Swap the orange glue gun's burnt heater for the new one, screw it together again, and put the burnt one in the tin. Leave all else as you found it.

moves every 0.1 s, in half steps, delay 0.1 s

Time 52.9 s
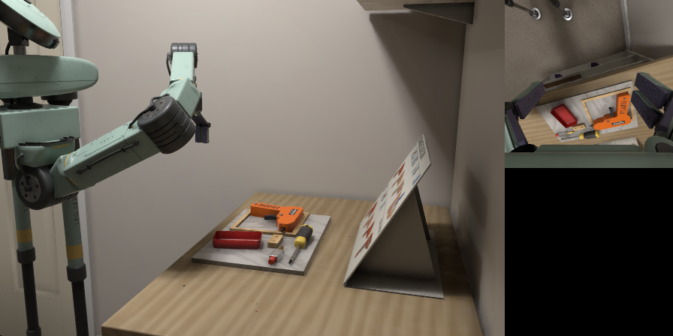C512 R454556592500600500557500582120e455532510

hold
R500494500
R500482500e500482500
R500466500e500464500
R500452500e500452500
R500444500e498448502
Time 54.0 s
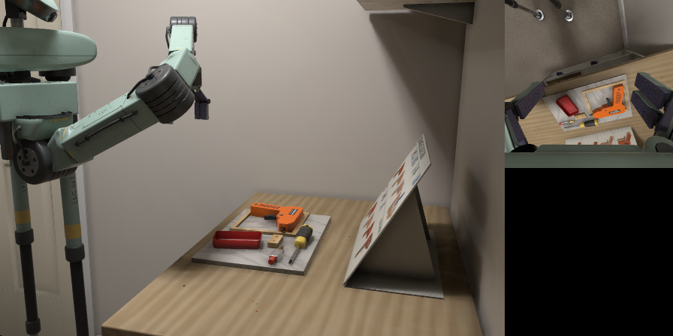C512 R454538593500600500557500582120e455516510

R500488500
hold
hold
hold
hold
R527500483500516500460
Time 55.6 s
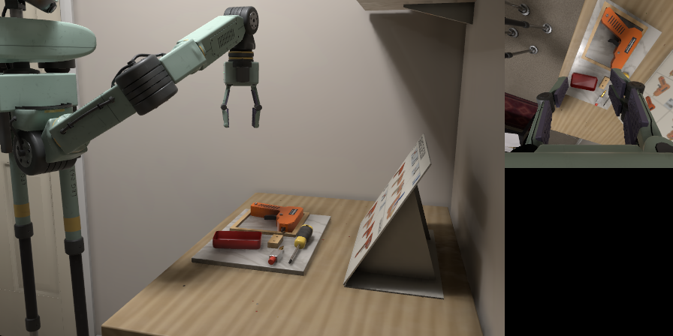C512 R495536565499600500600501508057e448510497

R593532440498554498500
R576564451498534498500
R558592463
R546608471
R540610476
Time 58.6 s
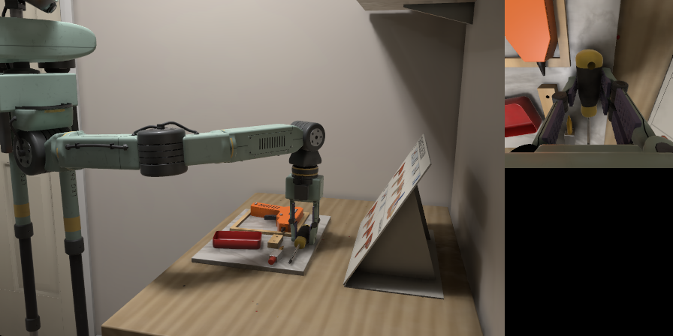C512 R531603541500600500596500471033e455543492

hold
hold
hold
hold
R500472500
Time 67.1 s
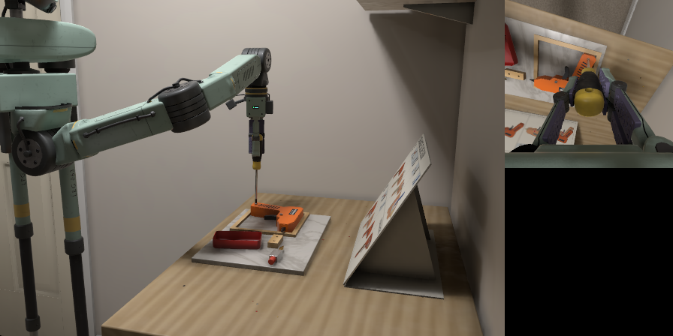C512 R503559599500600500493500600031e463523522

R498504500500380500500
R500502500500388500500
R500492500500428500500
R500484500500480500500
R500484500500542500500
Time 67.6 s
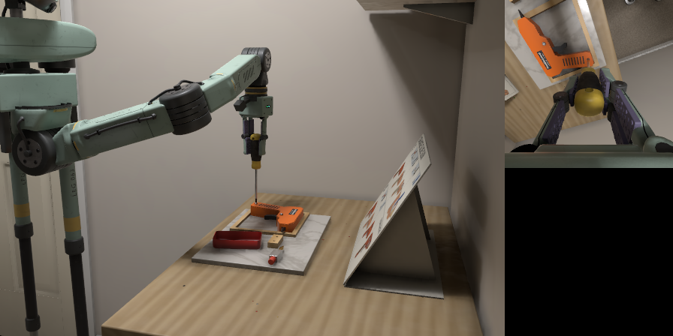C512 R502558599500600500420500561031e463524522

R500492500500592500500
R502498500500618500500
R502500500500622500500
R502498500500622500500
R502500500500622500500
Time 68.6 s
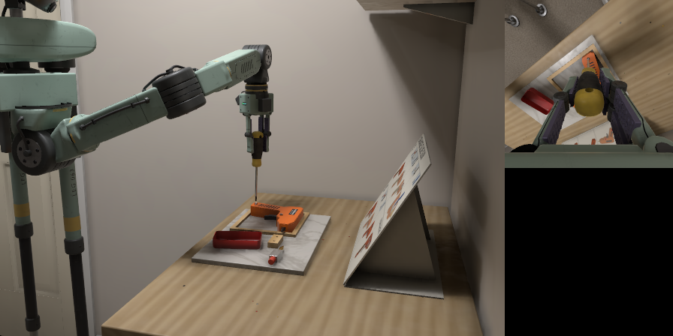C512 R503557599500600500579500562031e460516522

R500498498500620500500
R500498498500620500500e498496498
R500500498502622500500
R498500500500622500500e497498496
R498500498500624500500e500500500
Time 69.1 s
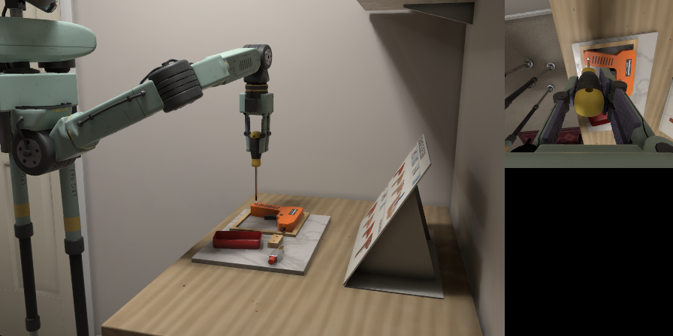C512 R503557598500600500591500459031e459512521

R496500501500620500500
R498500500500620500500e502504500
R498498502500622500500
R498500502500620500500e500500500
R498500500500622500500e500500500
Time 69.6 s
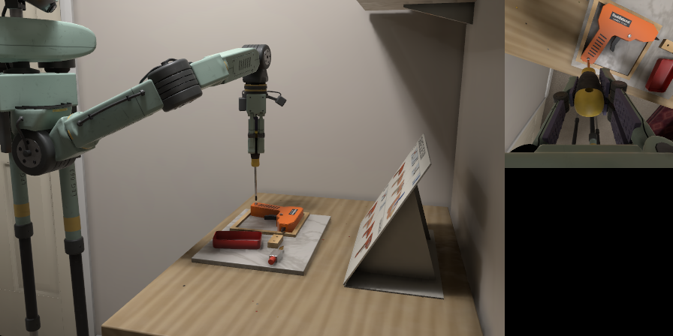C512 R502557599500600500495500400031e458511521

R498502500500614500500e504510499
R500510500500574500500
R500518502500530500500
R500514500
R500506500
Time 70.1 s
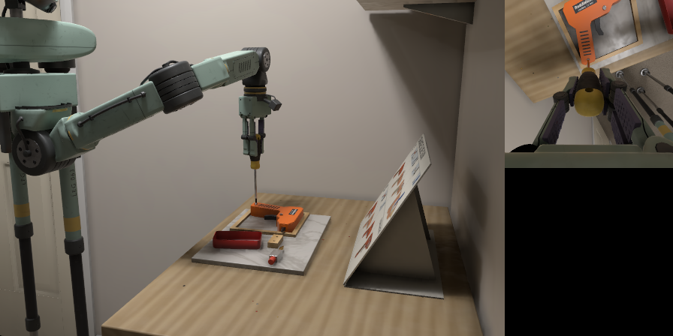C512 R502559599500600500435500424031e459513521

hold
hold
R500504498500452500500
R502504498500404500500
R502504498500378500500
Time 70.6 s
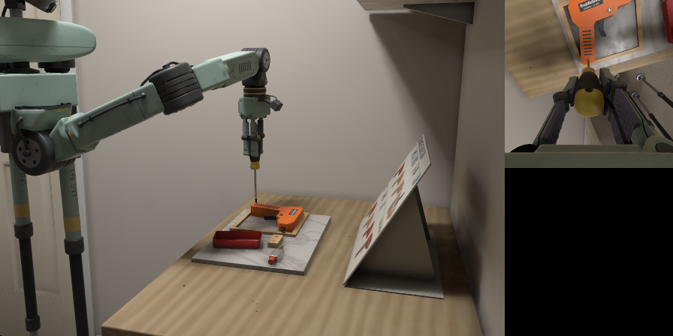C512 R502559599501600500452501412031e459513520

R502504500498376500500
R502504500498376500500
R502504500500378500500
R504504497500378502500
R502504500500376500500
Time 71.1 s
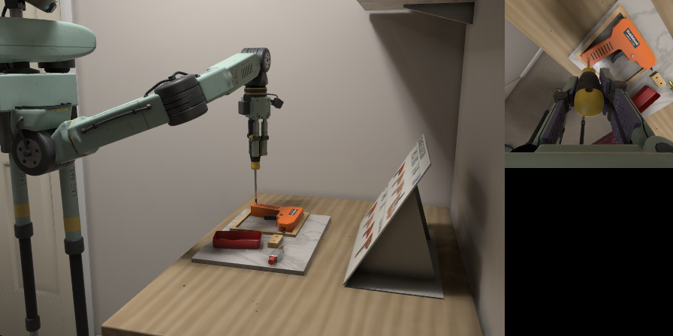C512 R502559599500600500556500417031e461519521

R502504500500378500500
R502504502500376500500e502504502
R502504502500376500500
R502504502500374500500
R500504502500376500500e501498504
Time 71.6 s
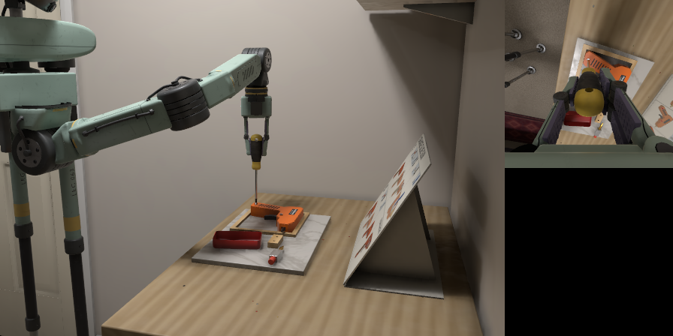C512 R503559599500600500599500510031e463522521

R500504502500376500500e498492502
R500504502500376500500
R500504502500374500500
R500504502500378500500e498494498
R498504502500378500500
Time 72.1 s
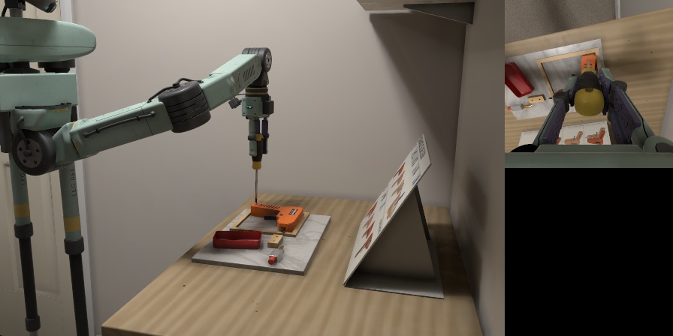C512 R503559599500600500537500593031e463523522

R498504500500376500500
R498504500500374500500
R498504500500376500500
R498502500500384500500
R500494500498424500500
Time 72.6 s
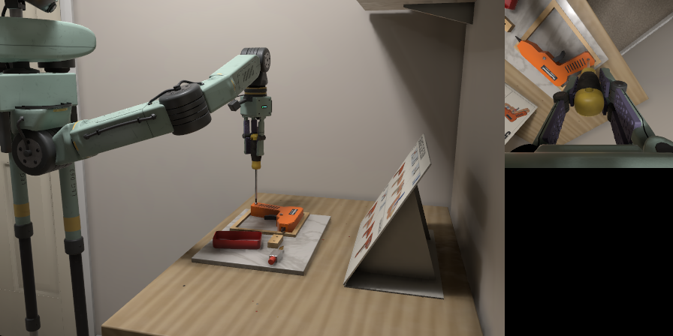C512 R502559599501600500435500576031e463524522

R500484500500476502500
R502484502500542500500
R500492500500592500500
R502498500500616500500
R504498499500622500500
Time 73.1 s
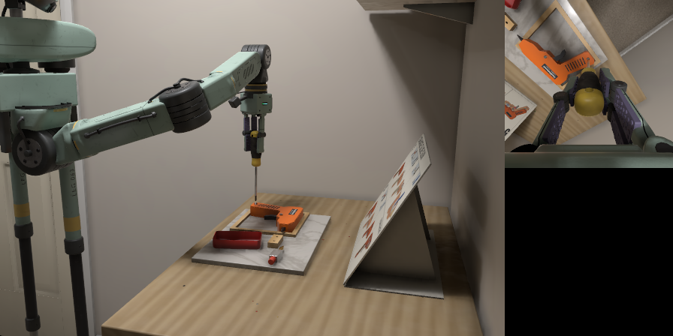C512 R502557599500600500452500588031e463523523

R502498498500622500500
R502500500500624500500
R502500498500622500500
R500500498502622500500
R500498498502620500500e495488495
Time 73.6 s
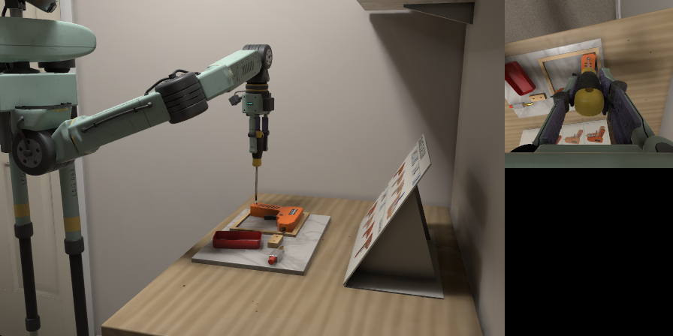C512 R503557599500600500555500583031e461518522

R500498498500622500500
R500500498500622500500
R500500498500622500500
R499500496500620500500
R498498498500622500500e491482498
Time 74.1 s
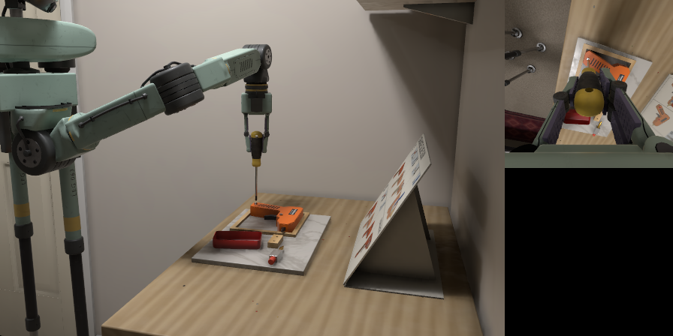C512 R503557599500600500600500491031e459513521

R498500498500624500500e497498496
R498500500502620500500
R498500500500624500500e502506498
R498498500500622500500
R498500502500622500500e498498500
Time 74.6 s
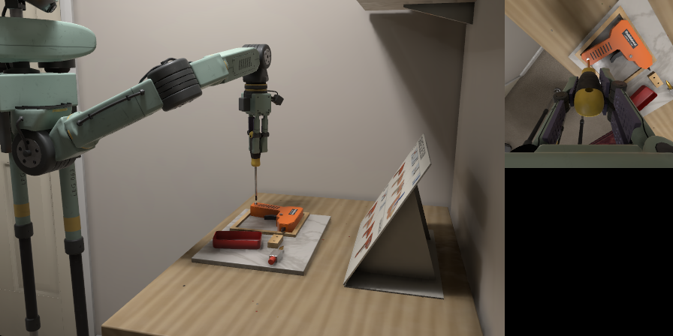C512 R502557598500600500538500407031e458511521

R498500500500622500500e498496500
R498498502500624500500e504508501
R498500502500614500500
R498510502500572500500
R498518500500532500500
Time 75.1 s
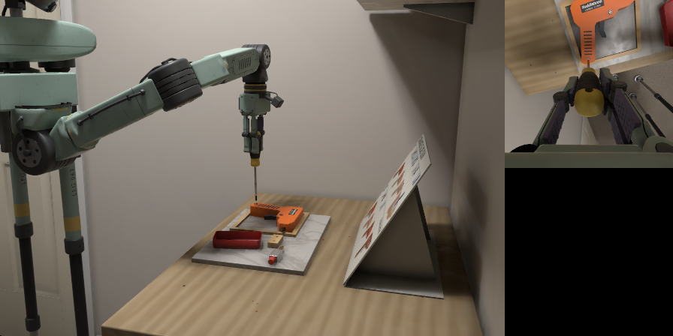C512 R502557599500600500446500416031e458511521

R500516498
hold
hold
hold
R502504500500450500500
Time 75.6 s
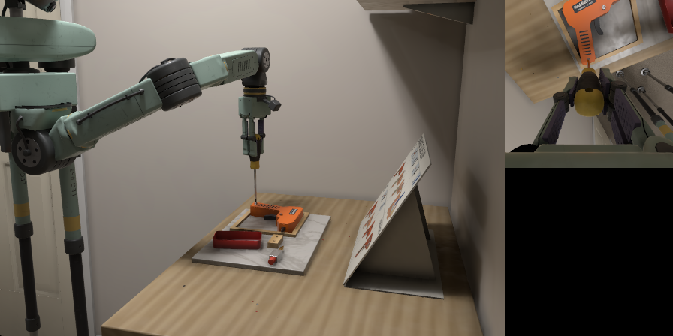C512 R502559599500600500435500424031e458511521

R502504500500402500500
R502504500500380500500
R502504498500376500500
R502504498500376500500
R504504499500376500500
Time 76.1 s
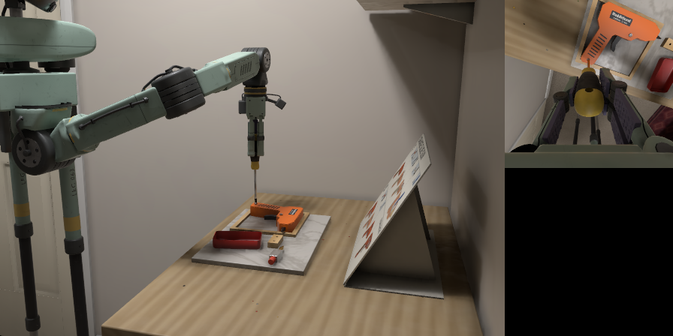C512 R502559599500600500515500401031e460516520

R504504499500376500500
R504504499500378500500
R502504500500378500500e508528501
R502504502500376500500
R502504502500376500500e500500502
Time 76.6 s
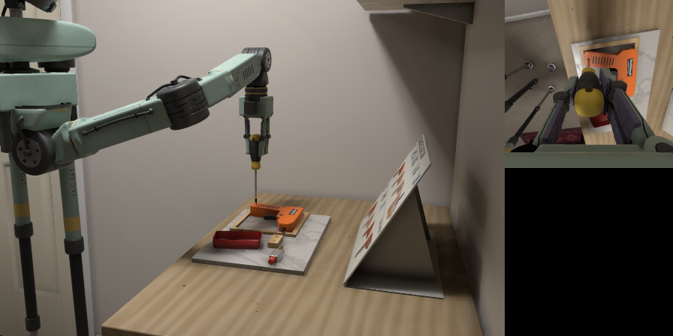C512 R503559599500600500595500468031e462522521

R502504502500376500500
R500504502500378500500
R500504502500376500500e500502500
R500504502500378500500e498494498
R500504502500378500500
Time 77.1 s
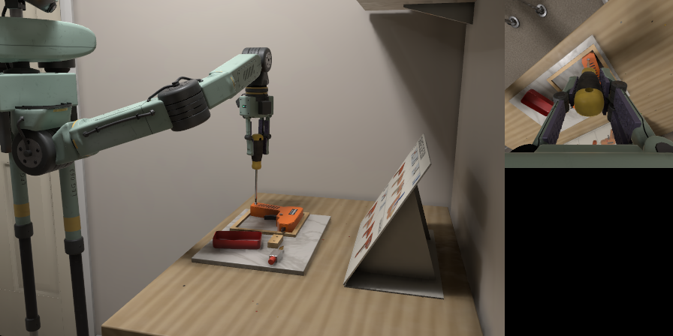C512 R503559599500600500572500569031e463522522

R500504502500376500500
R500504502500378500500e498498498
R498504500500378500500
R498504500500376500500
R500504500500376500500
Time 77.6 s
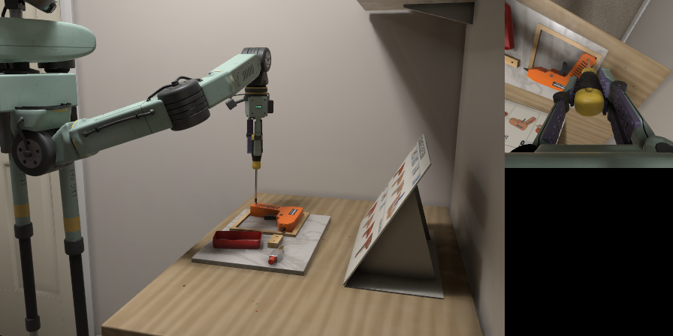C512 R502559599500600500484500599031e463522522

R500502500500384500500
R500494500500424500500
R500484500500474500500
R500484500500542500500
R500490500500592500500
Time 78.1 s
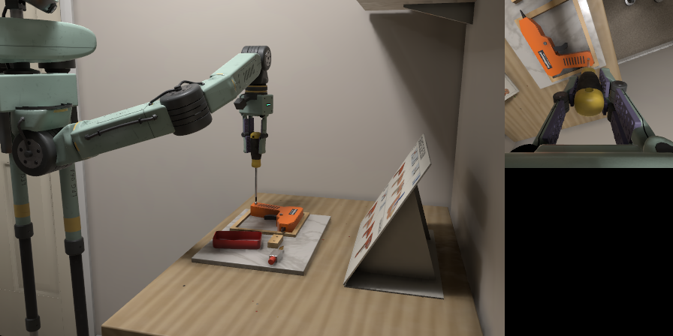C512 R502557599500600500423500563031e464525523

R504498499500616500500
R504500499500620500500
R502500500500622500500
R502498500502622500500
R500500498502622500500e489470494
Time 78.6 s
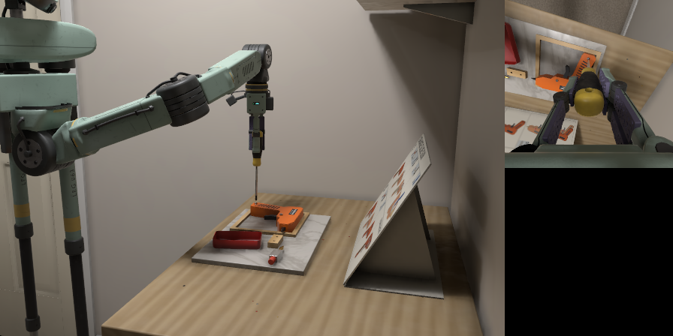C512 R503557599500600500503500600031e462520523

R500500498500622500500e493482495
R500498498500622500500
R502500498500624500500
R499500496500622500500
R499498496500620500500
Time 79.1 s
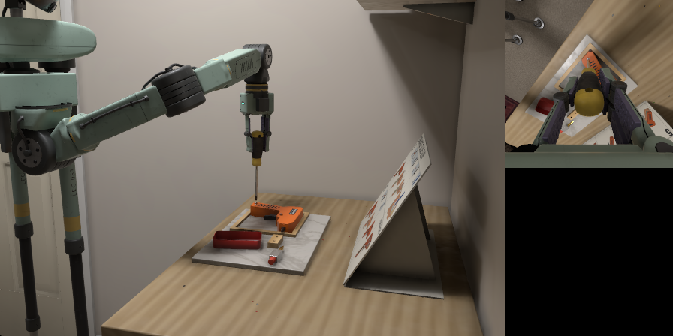C512 R503557599500600500594500533031e460515522

R498498498502622500500e493486497
R498500498500622500500e500500498
R498500500500624500500
R498500500500624500500e500500500
R498498500500622500500
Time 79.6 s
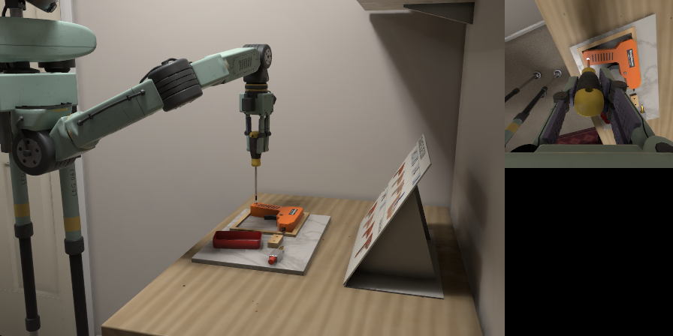C512 R503557598500600500573500432031e458511521

R498500500500622500500e500502498
R498498500500622500500e502504500
R498500502500620500500e502506500
R498500500500622500500
R498502502500616500500e502504500
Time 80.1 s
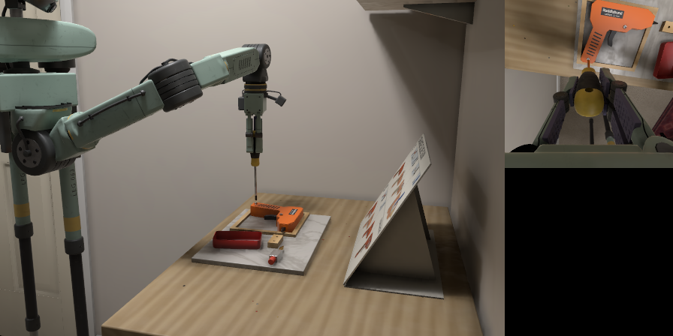C512 R502557599500600500474500403031e458512521

R498510500500574500500
R500520500500528500500e509524494
R502516500500506500500e506514497
R500506500
hold
